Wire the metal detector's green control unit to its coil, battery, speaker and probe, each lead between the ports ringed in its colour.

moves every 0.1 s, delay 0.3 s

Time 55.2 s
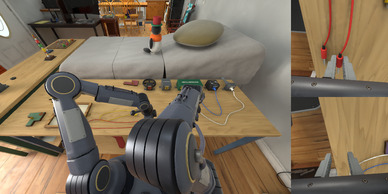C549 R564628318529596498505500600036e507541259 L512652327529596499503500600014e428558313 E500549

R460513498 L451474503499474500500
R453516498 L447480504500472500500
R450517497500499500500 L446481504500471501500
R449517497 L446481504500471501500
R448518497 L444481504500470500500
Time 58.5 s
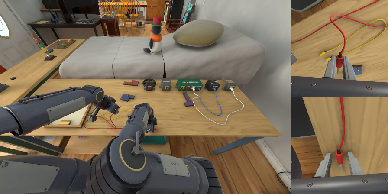C549 R513659317529596499504500600036e486558255 L454627332514595526413499550014e420534253 E500549

hold
R501500499
hold
hold
hold
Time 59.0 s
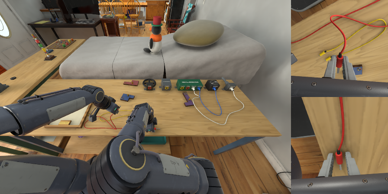C549 R513659317530596498504500600019e486558255 L454627332514595526413499550014e420534253 E500549

hold
Re505495503
Re517483511
Re527474518
R501500499e531474522
Re532477522
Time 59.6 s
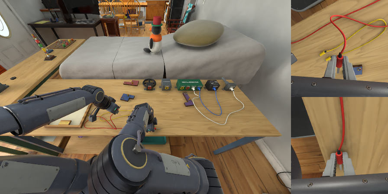C548 R513659317530595499504500600014e487557255 L454627332514595526413499550014e420534253 E500549

Re532480523
Re531484523
Re531486524
Re531489524
Re531491524
